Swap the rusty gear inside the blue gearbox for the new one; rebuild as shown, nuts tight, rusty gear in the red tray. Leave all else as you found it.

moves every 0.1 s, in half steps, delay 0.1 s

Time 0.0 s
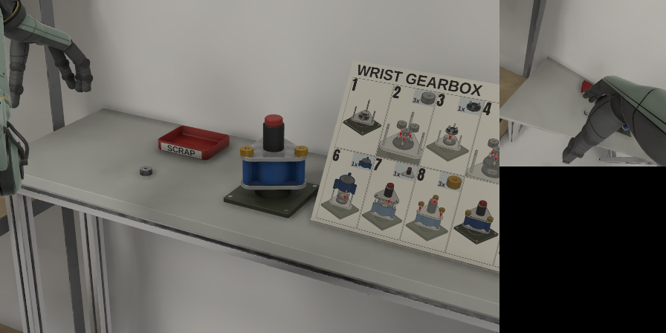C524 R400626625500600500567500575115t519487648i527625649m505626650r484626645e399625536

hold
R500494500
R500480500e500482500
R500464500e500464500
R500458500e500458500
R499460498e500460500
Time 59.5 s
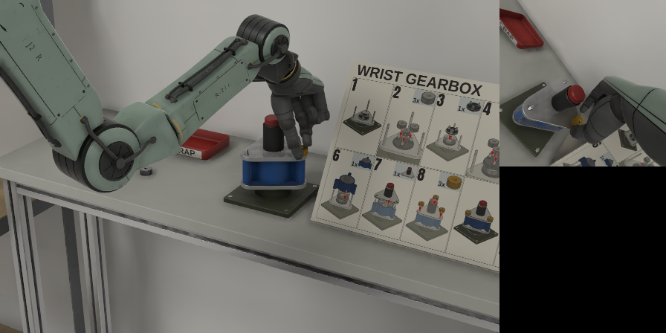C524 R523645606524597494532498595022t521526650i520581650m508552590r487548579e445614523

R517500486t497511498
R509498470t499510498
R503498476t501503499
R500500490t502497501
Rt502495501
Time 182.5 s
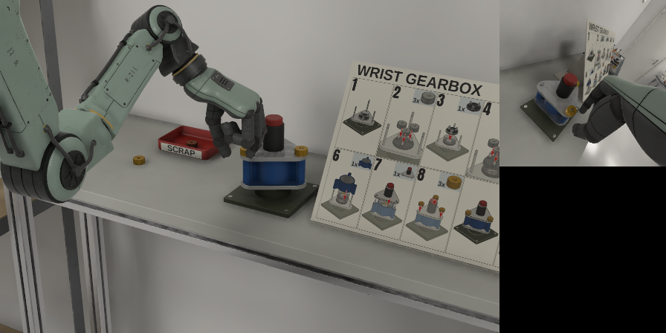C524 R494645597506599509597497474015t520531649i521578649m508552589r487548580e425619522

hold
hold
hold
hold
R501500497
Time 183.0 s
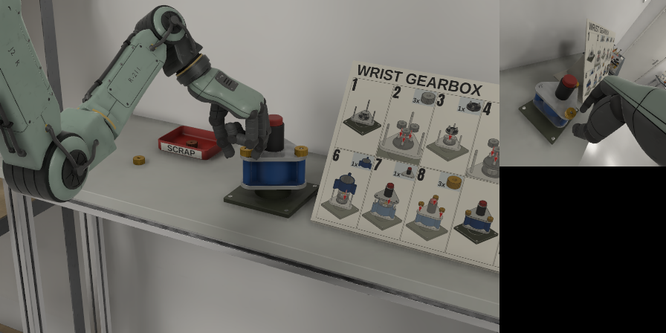C524 R494645597506599509597496474016t520531649i520580650m508552590r487548580e425619522

hold
hold
hold
R514500495
R527500494
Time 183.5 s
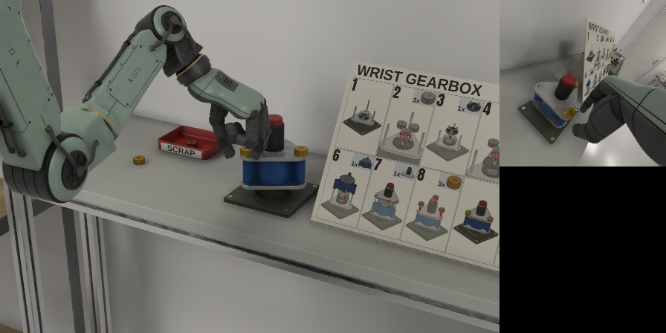C524 R495645596506599509597496475016t520531649i520580650m508552590r487548580e426619522

R533498502
R529498511
R510498515
R491500516
R486500519t504502500
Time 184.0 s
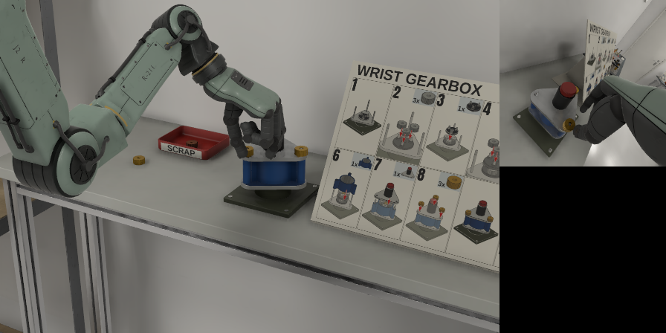C524 R500645598506599509597497475017t515531648i520580650m508552590r487548580e428617525

R491500523t506500500
R501500526t507501500
R503500527t509502500
R481500522t510505500
R461500514t508507500
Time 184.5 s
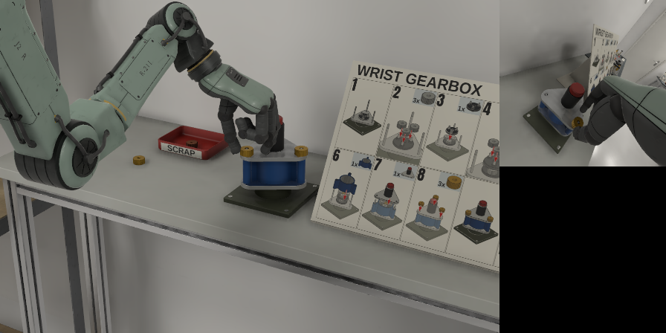C524 R498645603506599509597496475020t520527649i520580650m508552590r487548580e428616528

R467500498t501503500
R483500485t497500500i500499500
R488502482t495499500
R484502484i501493499
R479502490i501492499
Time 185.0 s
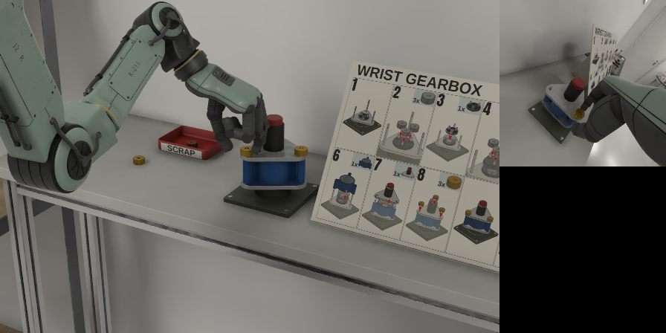C524 R492645602506599509597496474019t520532649i520587651m508552590r487548580e425618525

R479502495i501490499
R491502487i501489498
R509500477i502488498
R536500475
R555500482i500501500
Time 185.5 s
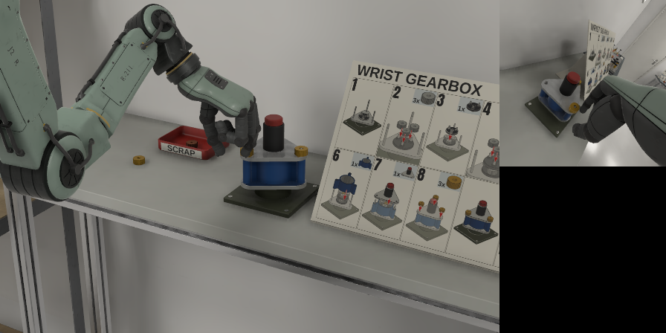C524 R493645597506599509597496475013t519532649i521575649m508552589r487548580e425619522

R551500497i499505501
R534500511
R510500515
R490500514
R486500519t505501500i500501500
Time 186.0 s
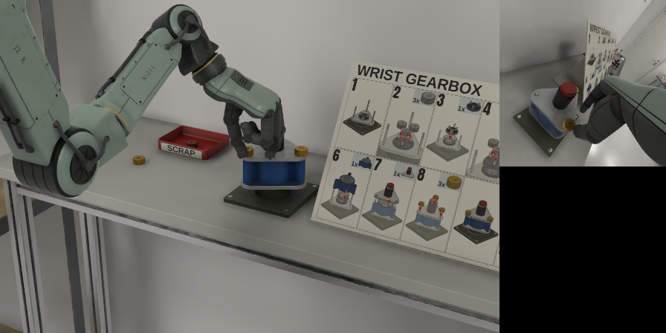C524 R500645598506599509597497475015t515532648i520580650m508552590r487548580e428617525

R492500524
R499500527t508499501
R502500528t510500501
R481500525t512503500
R461500517t510506499
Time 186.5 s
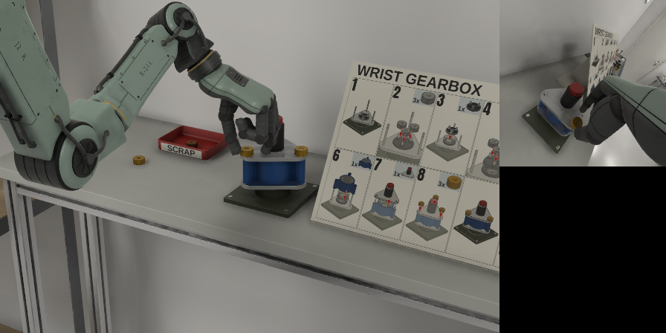C524 R497645604506599509597496475019t521529649i521581650m508552590r487548580e428616528

R466500499t501503499
R484500484t497501500
R487502480t495500500i500495499
R483502482i500493499
R480502492i500492499
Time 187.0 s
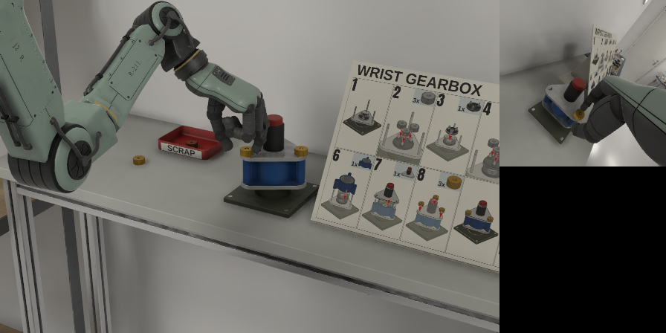C524 R492644602507599509597496474019t521532648i520587651m508552590r487548580e425618525

R479504495i500490499
R491504487
R506504477i501488498
R523502480
R530500487i500501500
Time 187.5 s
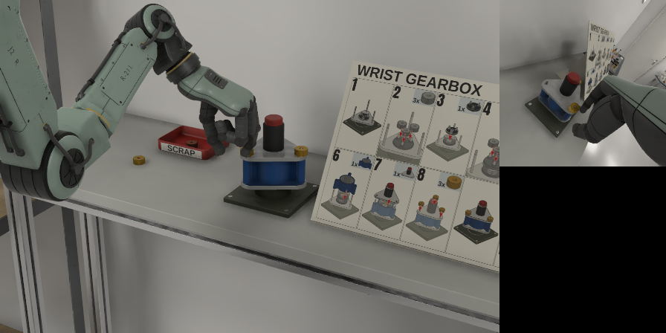C524 R492645597506599509597496475013t520532648i521576649m508552589r487548580e424619522

R520500494i499505501
R506500498
hold
hold
R514500495
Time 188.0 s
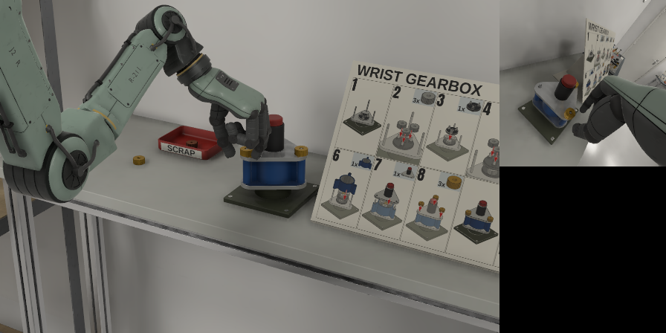C524 R494645597506599509597496475016t520532648i520580650m508552590r487548580e425619522

R529500493
R533500502
R528500513
R508500516
R493500514
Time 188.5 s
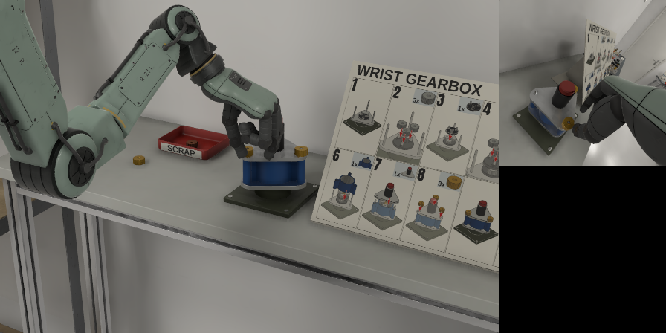C524 R501645597506599509597497475018t516530648i520580650m508552590r487548580e428617525

R488500518
R491500523t506500501
R499500527t508500501
R500500529t511499501
R480500528t515500501
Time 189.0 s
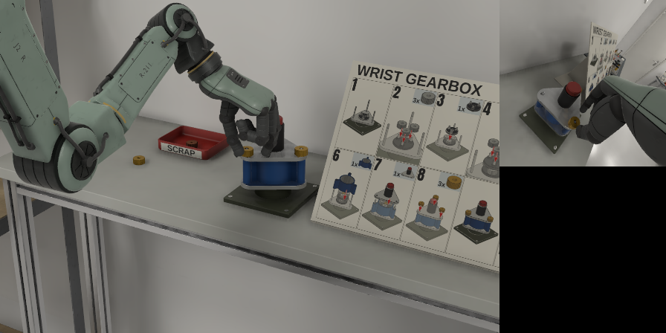C524 R499645602506599508597497475019t511529648i520580650m508552590r487548580e429616528

R461502524t516503501
R468502502t504502500
R484500484t496501500
R485500478
R483502482t495500500i500493499
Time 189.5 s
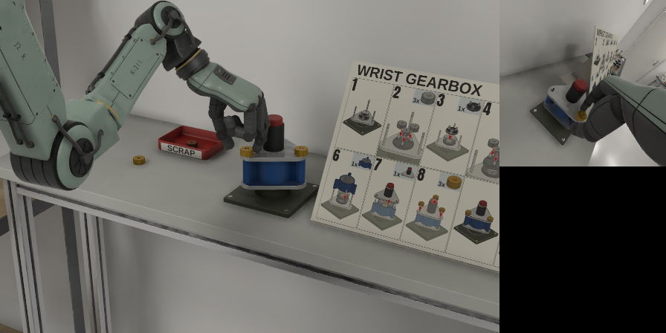C524 R493644602507599509597496475019t521531649i520587651m508552590r487548580e426617526

R479502490i501492499
R479502495i501491498
R491502487i502489498
R507502478i501488498
R523502480
